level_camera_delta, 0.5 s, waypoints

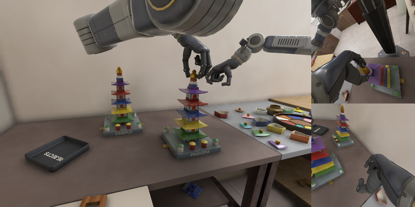R 290 123 698, -21 94 -27, -78 0 62, 24, tips 16 20 106, 17 74 107, 6 44 74, -10 41 66, -22 39 59. L 139 53 541, 0 100 0, -77 0 63, 30, tips 15 -24 125, 24 -69 126, 6 -69 125, -9 -40 64, -21 -39 57. Camera 334, 0 29 96, 100 -1 0

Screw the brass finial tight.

R500500500500500500501t500499500i500500500m500500500r500500499l500500500 L499500499500403500501t500500500i500500500m500500500r499500502l500500502
